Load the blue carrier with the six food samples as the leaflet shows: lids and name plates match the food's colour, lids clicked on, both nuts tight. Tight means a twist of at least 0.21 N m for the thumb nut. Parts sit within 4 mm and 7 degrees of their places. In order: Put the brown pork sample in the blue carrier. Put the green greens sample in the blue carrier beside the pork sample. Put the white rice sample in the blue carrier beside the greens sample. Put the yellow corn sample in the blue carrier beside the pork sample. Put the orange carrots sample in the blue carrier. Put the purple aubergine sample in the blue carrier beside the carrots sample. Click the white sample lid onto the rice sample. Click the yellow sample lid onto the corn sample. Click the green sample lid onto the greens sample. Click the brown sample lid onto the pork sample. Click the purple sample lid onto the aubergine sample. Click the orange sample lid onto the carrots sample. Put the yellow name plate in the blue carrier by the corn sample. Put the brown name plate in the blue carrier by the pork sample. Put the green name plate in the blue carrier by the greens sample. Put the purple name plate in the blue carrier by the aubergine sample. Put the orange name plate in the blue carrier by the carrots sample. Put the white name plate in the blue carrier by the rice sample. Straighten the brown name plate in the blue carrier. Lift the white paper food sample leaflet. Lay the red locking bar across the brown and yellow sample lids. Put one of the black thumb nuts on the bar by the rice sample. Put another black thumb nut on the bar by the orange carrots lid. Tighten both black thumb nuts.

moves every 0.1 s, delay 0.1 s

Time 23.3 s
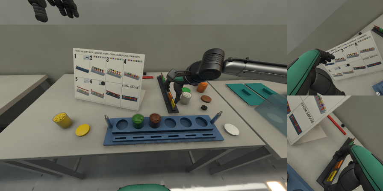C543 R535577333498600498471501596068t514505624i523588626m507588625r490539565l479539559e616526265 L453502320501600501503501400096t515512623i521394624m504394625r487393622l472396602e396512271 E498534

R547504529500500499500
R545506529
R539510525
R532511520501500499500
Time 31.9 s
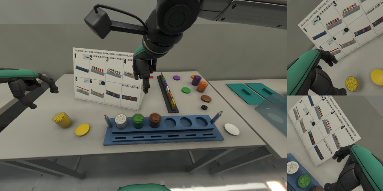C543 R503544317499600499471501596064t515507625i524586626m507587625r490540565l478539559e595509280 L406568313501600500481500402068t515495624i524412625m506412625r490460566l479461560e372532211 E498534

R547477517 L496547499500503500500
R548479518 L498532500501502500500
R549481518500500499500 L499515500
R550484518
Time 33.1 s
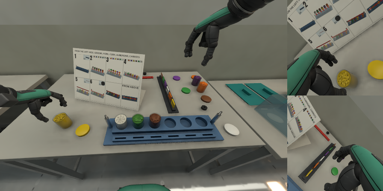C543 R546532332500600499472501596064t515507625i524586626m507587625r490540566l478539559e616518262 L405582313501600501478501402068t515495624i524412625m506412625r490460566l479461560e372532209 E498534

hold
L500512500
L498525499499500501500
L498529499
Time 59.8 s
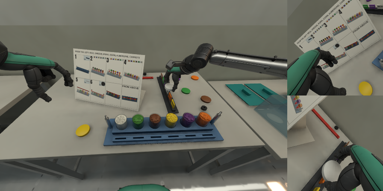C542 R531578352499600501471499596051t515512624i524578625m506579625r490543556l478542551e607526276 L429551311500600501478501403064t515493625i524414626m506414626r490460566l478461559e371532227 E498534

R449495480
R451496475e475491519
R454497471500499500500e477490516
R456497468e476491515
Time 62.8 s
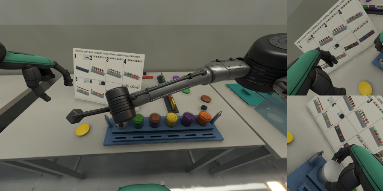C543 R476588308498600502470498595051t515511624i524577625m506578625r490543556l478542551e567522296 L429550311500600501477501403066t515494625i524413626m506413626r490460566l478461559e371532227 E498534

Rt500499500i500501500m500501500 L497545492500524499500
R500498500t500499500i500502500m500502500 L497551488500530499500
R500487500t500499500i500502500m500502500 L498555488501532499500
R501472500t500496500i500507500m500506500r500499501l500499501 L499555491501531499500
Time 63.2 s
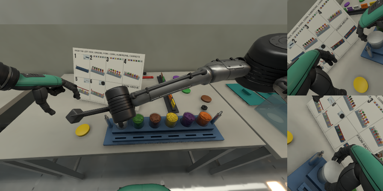C543 R476587307498600501470498595055t515509624i524579625m506580625r490543556l478542551e567522296 L428567308500600500447501415073t515497625i524409626m506409626r490460566l478461559e371532217 E498534

R505459502t500493500i500509500m500508500r500499502l500500503 L499550494501528499500
R511452504t500496500m500507500r500498506l500499504e515478491 L500542497500524499500
R518451506499500499500i499504500r500499504l501498506e521478488 L500525499500514500500
R524454508t500501500r501498504e526483487
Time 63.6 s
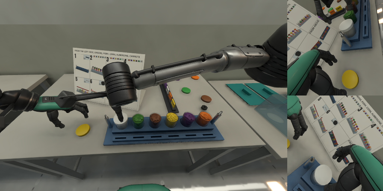C543 R478572308498600501470498595069t515503624i524588625m507588625r490541559l478541554e571516294 L427589305502600501418502443073t515497625i524409626m506409626r490460566l478461559e371534217 E498534

R531458510r500498503l501500502e531488485
R535460512r500499503l500500502 L500498500
R539466513
R541470514499500499500
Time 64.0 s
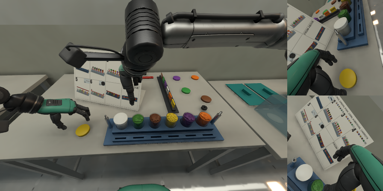C542 R491553313498600501470499595070t515504624i523589625m507589625r490539564l478540559e588511286 L427591305501600501416502446073t515497625i524409626m506409626r490460566l478461559e371534219 E498534

R542472515r500501501l501499501
R543474516r500501501
R545476516r500501501
R547478516e527504477
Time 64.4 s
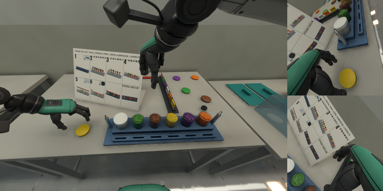C543 R507543318498600500470500595070t515504624i523589625m507589625r490540565l479539560e598512280 L427591305501600501416502446073t515497625i524409626m506409626r490460566l478461559e371534219 E498534

R548482516499501499500e524505478
R548484517e522507479
R548486518e520509480
R548489517e518510481
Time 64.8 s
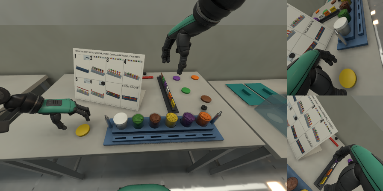C542 R529534326499600499470501596070t515504624i523589625m507589625r490540566l479539560e611515268 L427591305501600501416502446073t515497625i524409626m506409626r490460566l478461559e371534219 E498534

R543495514e515508482
R535501512500500499500e512507485
R520502507e507506492
hold
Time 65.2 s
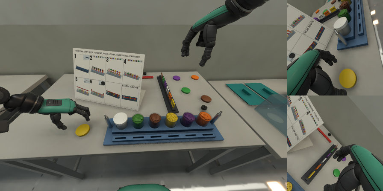C543 R545532331499600499470501595070t515504624i523589625m507589625r490540566l479539560e616518262 L427591305501600501416502446073t515497625i524409626m506409626r490460566l478461559e371534218 E498534

R500500500
hold
hold
hold
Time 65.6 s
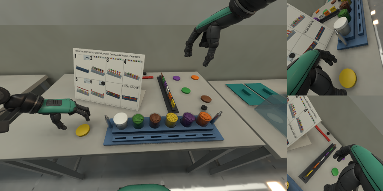C543 R546532332499600499470501595070t515504624i523589625m507589625r490540566l479539560e616519262 L427591305501600501416502446073t515497625i524409626m506409626r490460566l478461559e371534219 E498534

L502517499
L503533498
L502535498
L501525499501501500500
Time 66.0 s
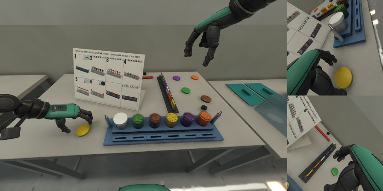C543 R546532332499600499470501596070t515504624i523589625m507589625r490540566l479539560e616519262 L428601305501600501416501446073t515497625i524409626m506409626r490460566l478461559e371535220 E498534

L500516500
L500510500t500498500i500502500m500503500
L500505500t500493500i500508500m500508500
L500503499t500489500i500511500m500512500
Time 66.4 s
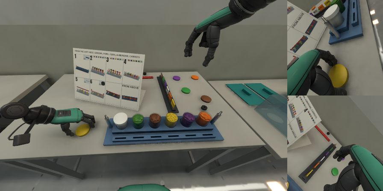C542 R546532332499600499470501595070t515504624i523589625m507589625r490540566l479539560e616519262 L428606305501600502415502447072t515497624i524410626m506410625r490460566l478461559e371536221 E498534

Lt500488500i500511500m500512500
Lt500488500i500511500m500512500
Lt500489500i500505500m500505500
L501501500t501496500i500501500m500501500
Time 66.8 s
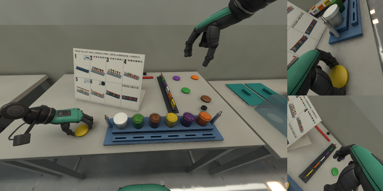C542 R546532332499600499470501595070t515504624i523589625m507589625r490540566l479539560e616519262 L428606305501600502415501447054t515492625i524423626m506423626r490460566l478461559e371536221 E498534

L503489502500498500500t501485499i499505499m500505498r500500498l501500499
L507474506500496500500t502476497i499511498m500510497r500500497l501499497
L516466516500494500500t502473496i499513497m500512496r500500497
L526468526500492500500t502472495i499515497m500514496r500500497l501500497
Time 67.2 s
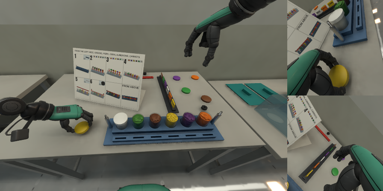C543 R546532332499600499470501595070t515504624i523589625m507589625r490540566l479539560e616519262 L431597308501600502418501443052t515490624i524424625m506423625r490460563l479460557e371536223 E498534

L534474533500490500500r500500497l500500498
L538479535500490500500m499514497r500500497l500500498e507507547
L540483533500490500500r500500497l500500498e511503549
L542484531501490500500
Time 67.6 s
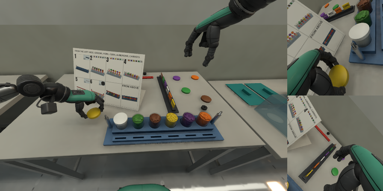C543 R546532332499600499470501596070t515504624i523589625m507589625r490540566l479539560e616519262 L444589320501600501426501433051t515490624i524424625m506424625r490460560l479460554e373538236 E498534

L545486528501490500500r500499498l500499498
L547488525501490500500
L549489521501490500500
L551490516501490500500r499499498l500499499e529497544
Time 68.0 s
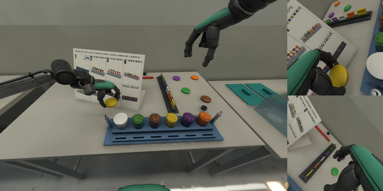C542 R546532332499600499470501596070t515504624i523589625m507589625r490540566l479539560e616519262 L463583332501600501436501423051t515490624i524424625m506424625r491459558l479459552e380540257 E498534

L553491509501490500500e531495541
L554492503501490500500e534496538
L554493496500491500500t501472495m500514496r500498499e537497535
L553494490500491500500e539496532
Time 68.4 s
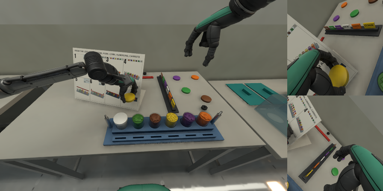C543 R546532332499600499470501596070t515504624i523589625m507589625r490540566l479539560e616519262 L488579334501600501449501414051t515490624i524424625m506424625r490458556l478458551e398538278 E498534

L552495484501490500500e539496528
L551496480501490500500e543496526
L549497475500490500500e545496523
L547499472500490500500e547496520
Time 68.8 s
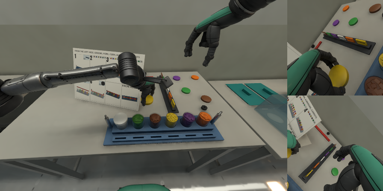C543 R546532332499600499470501595070t515504624i523589625m507589625r490540566l479539560e616519262 L507578328500600501459501409051t515490624i524424625m506424625r490457556l478458551e411536286 E498534

L545500470501491500500e548496516
L543501469501491500500e549497513
L538504471500492500500e545499509
L530506475500493500500
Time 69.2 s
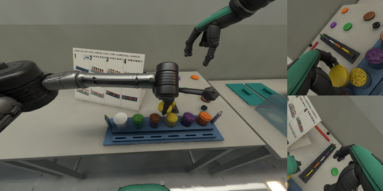C543 R546532332499600499470501595070t515504624i523589625m507589625r490540566l479539560e616519262 L526578315500600502472502404051t515490624i524424625m506424625r490457556l478458551e430535293 E498534

L517504486500496500500
hold
hold
L499500500
